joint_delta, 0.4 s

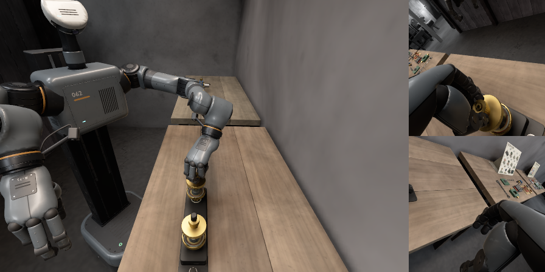R joints 85 104 -78 113 -103 68 -121, 531 -347 199, 0 0 -100, 90 -43 0, 62, tips 17 7 124, 27 86 125, 6 86 125, -13 40 67. L joints 75 37 -56 76 102 -70 -39, 635 -14 141, 1 -1 -100, -3 100 -1, 17, tips 18 -27 123, 25 -63 125, 6 -58 123, -13 -40 59. Torso joints 635. Base. Camera 890 -379 564, -45 72 -52, 84 54 2

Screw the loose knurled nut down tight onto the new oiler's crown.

R501501501502500501501501t500500500i500500500m500500500r500500499 L523445522396545404329484t502463483i498526489m500514492r500498498 B500500500
